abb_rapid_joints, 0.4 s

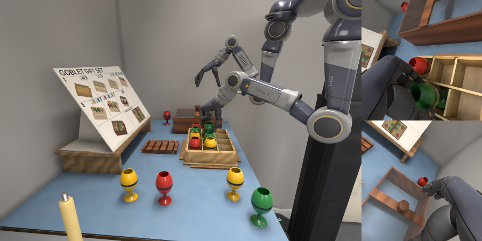R joints 28 12 -5 132 15 -108 -13, 383 -277 253, 0 0 -100, 100 0 0, 96, tips 15 -12 123, 21 106 124, 4 106 125, -13 107 122, -28 104 102. L joints -22 2 -17 104 -3 -69 -9, 387 -28 96, 10 11 -99, -71 71 1, 27, tips 14 -17 124, 16 -72 126, 7 -45 62, -10 -43 56, -22 -42 51. Torso joints 684. Base. Camera 440 719 364, 9 -95 -30, -100 -9 -1
T_ROB_R: MoveAbsJ [28.3,12.4,-5.4,131.6,15.2,-108.5,-13.2], vmax, fine, tool0;
T_ROB_R: g_MoveTo 96.0;
T_ROB_R: Set_thumb [14.9,-12.1,123.1];
T_ROB_R: Set_index [21.1,105.7,124.2];
T_ROB_R: Set_middle [3.9,106.3,125.3];
T_ROB_R: Set_ring [-12.6,106.7,121.6];
T_ROB_R: Set_little [-28.2,104.4,102.2];
T_ROB_L: MoveAbsJ [-21.6,2.2,-17.3,103.7,-2.9,-68.8,-8.7], vmax, fine, tool0;
T_ROB_L: g_MoveTo 26.7;
T_ROB_L: Set_thumb [14.0,-17.1,124.3];
T_ROB_L: Set_index [15.6,-72.3,125.6];
T_ROB_L: Set_middle [6.6,-45.3,62.5];
T_ROB_L: Set_ring [-10.0,-42.5,56.0];
T_ROB_L: Set_little [-21.9,-41.7,51.1];
Set_torso [683.5];
Set_base [0.0,0.0,0.0];

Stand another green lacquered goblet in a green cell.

T_ROB_R: MoveAbsJ [28.3,12.5,-5.4,131.6,15.2,-108.4,-13.2], vmax, fine, tool0;
T_ROB_R: Set_thumb [14.9,-12.0,123.1];
T_ROB_L: MoveAbsJ [-21.3,0.6,-17.1,100.5,-3.2,-63.8,-8.9], vmax, fine, tool0;
T_ROB_L: g_MoveTo 11.3;
T_ROB_L: Set_thumb [14.0,-23.7,123.2];
T_ROB_L: Set_index [16.2,-66.4,124.6];
T_ROB_L: Set_middle [6.7,-44.3,65.1];
T_ROB_L: Set_ring [-10.0,-42.0,58.8];
T_ROB_L: Set_little [-20.9,-41.1,52.6];
Set_base [-0.2,0.1,0.0];
